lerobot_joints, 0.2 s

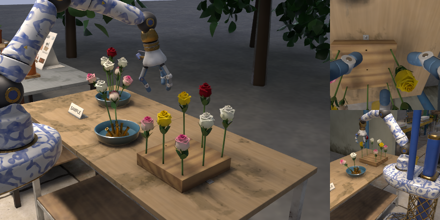R joints -10 31 -25 84 11 56 11, 611 -88 223, 19 -10 -98, 87 -44 21, 73, tips 0 -45 146, 38 22 146, -39 22 146. Torso joints 575. Base. Camera -237 -1074 611, 62 70 -35, 75 -66 2
{"j1.pos": -10.2, "j2.pos": 31.2, "j3.pos": -25.2, "j4.pos": 83.8, "j5.pos": 11.0, "j6.pos": 56.2, "j7.pos": 11.3, "grip.pos": 52, "thumb_x.pos": 0.0, "thumb_y.pos": -45.0, "thumb_z.pos": 146.3, "index_x.pos": 38.5, "index_y.pos": 22.3, "index_z.pos": 146.3, "middle_x.pos": -38.9, "middle_y.pos": 22.2, "middle_z.pos": 146.0, "t1.pos": 575.0, "forward.pos": 0.0, "left.pos": 0.0, "turn_left.pos": 0.0}

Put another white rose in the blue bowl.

{"j1.pos": -3.0, "j2.pos": 31.1, "j3.pos": -24.8, "j4.pos": 83.9, "j5.pos": 14.0, "j6.pos": 55.6, "j7.pos": 6.0, "grip.pos": 52, "thumb_x.pos": 0.0, "thumb_y.pos": -45.2, "thumb_z.pos": 146.3, "index_x.pos": 38.5, "index_y.pos": 22.6, "index_z.pos": 146.4, "middle_x.pos": -39.1, "middle_y.pos": 22.5, "middle_z.pos": 146.0, "t1.pos": 575.0, "forward.pos": 0.1, "left.pos": 0.1, "turn_left.pos": 0.0}
